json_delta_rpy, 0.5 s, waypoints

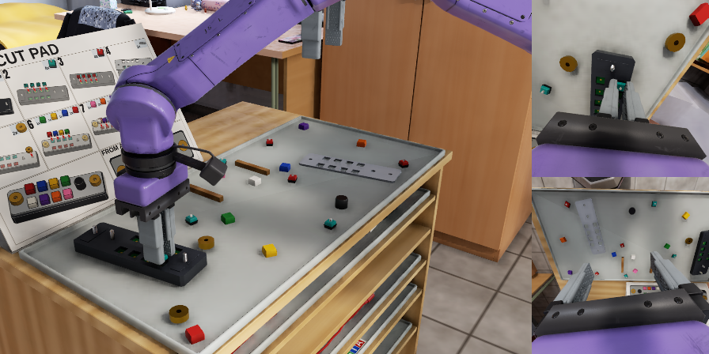R 481 87 268, 0 0 -100, 0 100 0, 94. L 581 436 48, 0 0 -100, 4 100 0, 13. Base. Camera 167 959 469, 39 -81 -43, -90 -43 -1

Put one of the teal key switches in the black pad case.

{"right": {"position": {"x": -0.3, "y": -0.2, "z": 0.2}}, "left": {"position": {"x": 18.8, "y": -69.1, "z": 36.8}, "rotation": {"roll": -0.1, "pitch": 0.1, "yaw": -9.7}, "grip": 0.35}}
